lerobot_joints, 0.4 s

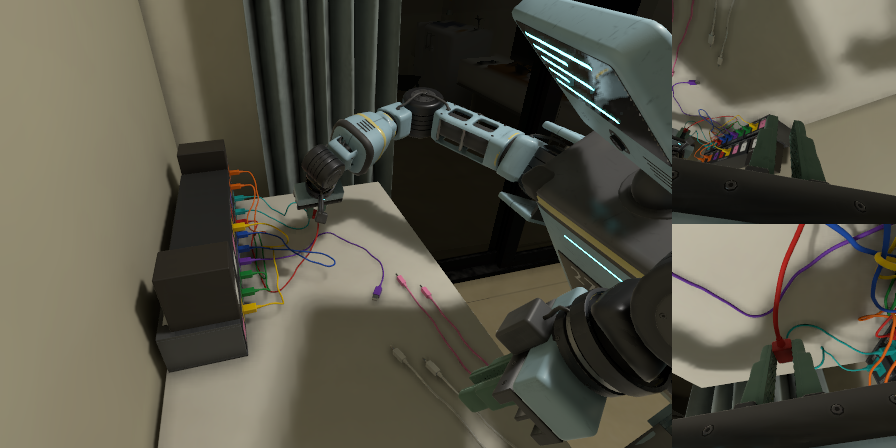R joints 146 65 -120 98 71 -95 118, 519 -519 880, 3 -51 -86, 100 6 0, 18. L joints 132 48 -61 112 -77 91 -165, 488 159 1092, 30 -41 -86, 80 60 -1, 14. Torso joints 323. Base. Camera 667 344 1433, -19 -81 -56, -97 24 -2
{"right_j1.pos": 145.8, "right_j2.pos": 64.8, "right_j3.pos": -119.5, "right_j4.pos": 98.4, "right_j5.pos": 71.4, "right_j6.pos": -94.7, "right_j7.pos": 117.9, "right_grip.pos": 16, "left_j1.pos": 132.1, "left_j2.pos": 47.9, "left_j3.pos": -61.5, "left_j4.pos": 111.6, "left_j5.pos": -77.2, "left_j6.pos": 90.6, "left_j7.pos": -164.6, "left_grip.pos": 13, "t1.pos": 322.9, "forward.pos": 0.0, "left.pos": 0.0, "turn_left.pos": 0.0}

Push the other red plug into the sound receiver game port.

{"right_j1.pos": 148.1, "right_j2.pos": 68.7, "right_j3.pos": -118.2, "right_j4.pos": 99.7, "right_j5.pos": 67.6, "right_j6.pos": -84.0, "right_j7.pos": 90.7, "right_grip.pos": 8, "left_j1.pos": 132.1, "left_j2.pos": 47.9, "left_j3.pos": -61.5, "left_j4.pos": 111.5, "left_j5.pos": -77.2, "left_j6.pos": 90.6, "left_j7.pos": -164.6, "left_grip.pos": 13, "t1.pos": 322.6, "forward.pos": 0.0, "left.pos": 0.0, "turn_left.pos": 0.0}
